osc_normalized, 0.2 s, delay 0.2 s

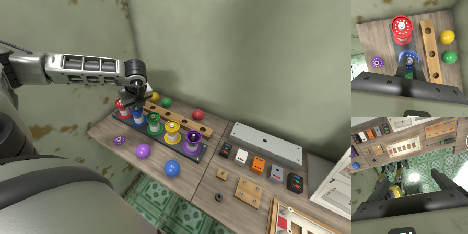R 264 -306 1211, 0 0 -100, 0 -100 0, 110. L 388 422 927, 16 39 -91, 93 -38 0, 16. Base. Head 33 46. Camera 107 43 1318, 59 38 -72, 55 -84 0

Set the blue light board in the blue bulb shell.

[0.000, 0.000, 0.000, 0.000, 0.000, 0.000, -1.00, -0.010, 0.002, 0.006, 0.000, 0.000, 0.000, 0.79, 0.000, 0.000, 0.000, 0.000, 0.000]
